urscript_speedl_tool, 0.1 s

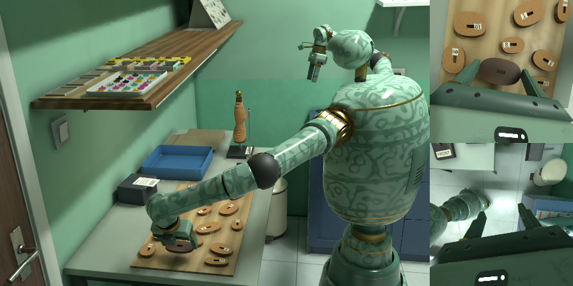R 434 521 2021, -23 97 -10, -8 9 99, 70. L -149 783 1114, 12 87 47, 97 -1 -25, 89. Base. Camera 843, -2 38 93, 100 5 0

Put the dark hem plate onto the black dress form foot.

speedl(in_tool([0.000, 0.000, 0.000, 0.00, 0.00, 0.00]), a=5) # right
rq_move(94) # right
speedl(in_tool([0.228, -0.029, -0.062, 0.00, 0.00, 0.00]), a=5) # left
rq_move(58) # left
set_base([0.000, 0.000, 0.00])
